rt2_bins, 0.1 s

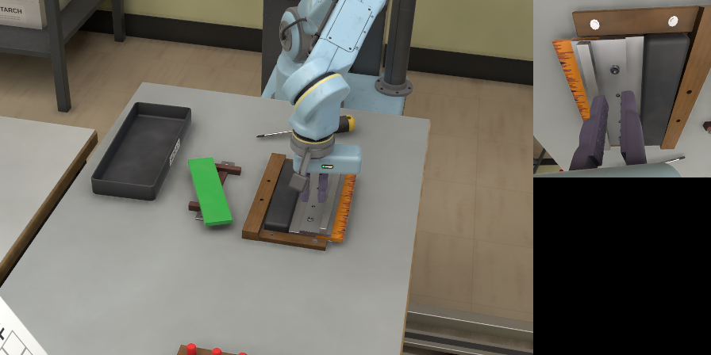R 640 98 60, -1 0 -100, 18 -98 0, 14. Camera 1795 258 903, -80 -16 -57, -21 98 3

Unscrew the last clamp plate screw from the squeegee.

0 131 128 126 128 129 91 204
